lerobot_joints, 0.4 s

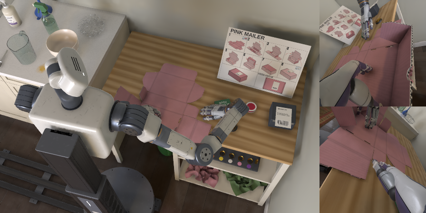R joints -1 47 13 72 78 -88 -93, 393 -525 806, -4 -8 -100, 36 93 -9, 30, tips 56 104 74, 26 143 97, 4 153 102, -17 145 98, -39 120 88. L joints 17 4 -74 105 1 -69 23, 306 -172 818, 5 -1 -100, -58 82 -4, 96, tips 15 12 123, 21 -104 125, 4 -106 125, -12 -107 121, -28 -105 102. Torso joints 770. Base. Camera -503 -559 2399, 49 19 -85, 26 -96 -7
{"right_j1.pos": -0.5, "right_j2.pos": 47.4, "right_j3.pos": 13.3, "right_j4.pos": 71.7, "right_j5.pos": 78.1, "right_j6.pos": -88.0, "right_j7.pos": -92.8, "right_grip.pos": 31, "right_thumb_x.pos": 55.9, "right_thumb_y.pos": 103.6, "right_thumb_z.pos": 73.9, "right_index_x.pos": 26.3, "right_index_y.pos": 143.4, "right_index_z.pos": 97.2, "right_middle_x.pos": 4.3, "right_middle_y.pos": 153.4, "right_middle_z.pos": 101.5, "right_ring_x.pos": -17.3, "right_ring_y.pos": 145.0, "right_ring_z.pos": 97.7, "right_little_x.pos": -39.5, "right_little_y.pos": 120.4, "right_little_z.pos": 88.4, "left_j1.pos": 16.7, "left_j2.pos": 4.1, "left_j3.pos": -73.6, "left_j4.pos": 104.5, "left_j5.pos": 0.7, "left_j6.pos": -68.9, "left_j7.pos": 23.1, "left_grip.pos": 100, "left_thumb_x.pos": 15.0, "left_thumb_y.pos": 12.2, "left_thumb_z.pos": 122.9, "left_index_x.pos": 21.0, "left_index_y.pos": -104.3, "left_index_z.pos": 124.7, "left_middle_x.pos": 4.2, "left_middle_y.pos": -106.1, "left_middle_z.pos": 125.5, "left_ring_x.pos": -12.3, "left_ring_y.pos": -107.4, "left_ring_z.pos": 121.4, "left_little_x.pos": -28.2, "left_little_y.pos": -104.5, "left_little_z.pos": 102.1, "t1.pos": 769.6, "forward.pos": 0.0, "left.pos": 0.0, "turn_left.pos": 0.0}

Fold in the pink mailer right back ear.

{"right_j1.pos": -0.4, "right_j2.pos": 46.9, "right_j3.pos": 13.0, "right_j4.pos": 71.8, "right_j5.pos": 77.8, "right_j6.pos": -87.6, "right_j7.pos": -92.8, "right_grip.pos": 31, "right_thumb_x.pos": 55.5, "right_thumb_y.pos": 104.3, "right_thumb_z.pos": 74.1, "right_index_x.pos": 26.3, "right_index_y.pos": 143.4, "right_index_z.pos": 97.2, "right_middle_x.pos": 4.4, "right_middle_y.pos": 153.8, "right_middle_z.pos": 101.3, "right_ring_x.pos": -17.2, "right_ring_y.pos": 145.0, "right_ring_z.pos": 97.7, "right_little_x.pos": -40.1, "right_little_y.pos": 122.8, "right_little_z.pos": 85.2, "left_j1.pos": 13.4, "left_j2.pos": 6.1, "left_j3.pos": -77.7, "left_j4.pos": 106.1, "left_j5.pos": -14.2, "left_j6.pos": -63.8, "left_j7.pos": 25.9, "left_grip.pos": 100, "left_thumb_x.pos": 15.1, "left_thumb_y.pos": 11.8, "left_thumb_z.pos": 123.0, "left_index_x.pos": 21.1, "left_index_y.pos": -105.9, "left_index_z.pos": 124.0, "left_middle_x.pos": 4.1, "left_middle_y.pos": -106.2, "left_middle_z.pos": 125.4, "left_ring_x.pos": -12.3, "left_ring_y.pos": -107.2, "left_ring_z.pos": 121.4, "left_little_x.pos": -28.8, "left_little_y.pos": -105.4, "left_little_z.pos": 101.7, "t1.pos": 769.5, "forward.pos": 0.0, "left.pos": 0.0, "turn_left.pos": 0.0}
